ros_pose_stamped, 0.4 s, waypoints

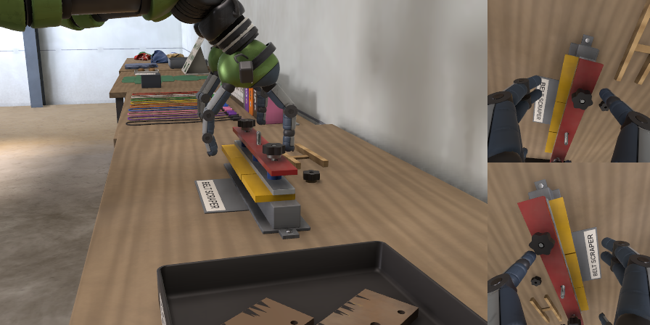R 448 -129 108, 1 0 -100, -99 13 -1, 99, tips 0 -60 145, 12 57 147, -12 57 147. L 456 81 109, 0 0 -100, 99 15 0, 88, tips 0 56 145, 12 -49 147, -12 -49 147. Base. Camera 307 -892 280, 16 95 -25, 98 -17 -1
right_pose: {position: {x: 0.4481, y: -0.1286, z: 0.1084}, orientation: {x: -0.659, y: 0.752, z: -0.003, w: 0.002}}
right_gripper: {position: 0.0993}
right_thumb: {thumb_x: 0.0000, thumb_y: -0.0597, thumb_z: 0.1451}
right_index: {index_x: 0.0115, index_y: 0.0567, index_z: 0.1468}
right_middle: {middle_x: -0.0115, middle_y: 0.0567, middle_z: 0.1468}
left_pose: {position: {x: 0.4557, y: 0.0809, z: 0.1091}, orientation: {x: 0.652, y: 0.758, z: 0.000, w: 0.001}}
left_gripper: {position: 0.0879}
left_thumb: {thumb_x: 0.0000, thumb_y: 0.0564, thumb_z: 0.1447}
left_index: {index_x: 0.0115, index_y: -0.0488, index_z: 0.1473}
left_middle: {middle_x: -0.0115, middle_y: -0.0485, middle_z: 0.1471}
base: {forward: 0.0000, left: 0.0000, turn_left: 0.000}

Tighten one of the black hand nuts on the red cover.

right_pose: {position: {x: 0.4465, y: -0.1262, z: 0.1084}, orientation: {x: -0.659, y: 0.752, z: -0.002, w: 0.001}}
right_gripper: {position: 0.1009}
right_thumb: {thumb_x: 0.0000, thumb_y: -0.0597, thumb_z: 0.1454}
right_index: {index_x: 0.0115, index_y: 0.0580, index_z: 0.1466}
right_middle: {middle_x: -0.0115, middle_y: 0.0580, middle_z: 0.1466}
left_pose: {position: {x: 0.4406, y: 0.0531, z: 0.1091}, orientation: {x: 0.652, y: 0.758, z: -0.001, w: 0.001}}
left_gripper: {position: 0.0999}
left_thumb: {thumb_x: 0.0000, thumb_y: 0.0590, thumb_z: 0.1455}
left_index: {index_x: 0.0115, index_y: -0.0574, index_z: 0.1463}
left_middle: {middle_x: -0.0115, middle_y: -0.0574, middle_z: 0.1462}
base: {forward: 0.0001, left: 0.0001, turn_left: 0.000}
